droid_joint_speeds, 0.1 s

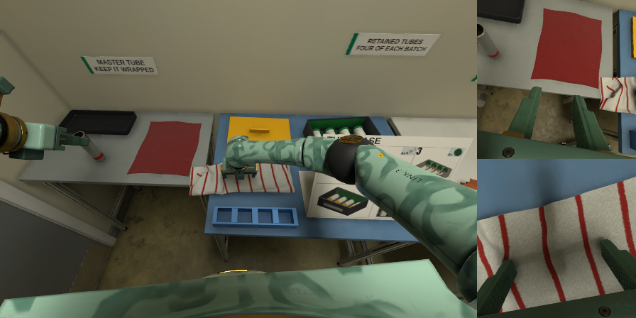R joints 62 5 -102 58 76 -69 89, 494 -41 25, 21 -2 -98, -5 -100 1, 100. L joints 37 83 -40 125 83 -68 51, 445 365 319, 57 -13 -82, -20 -98 1, 36. Torso joints 471. Base. Camera 101 -6 679, 58 -5 -81, -8 -100 0

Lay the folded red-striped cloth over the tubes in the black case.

[-0.06, -0.12, 0.01, -0.22, -0.02, 0.07, -0.10, 0.09, 0.00, 0.00, 0.00, 0.01, 0.00, 0.00, 0.00, 0.67, 0.000, 0.000, 0.000, 0.00]
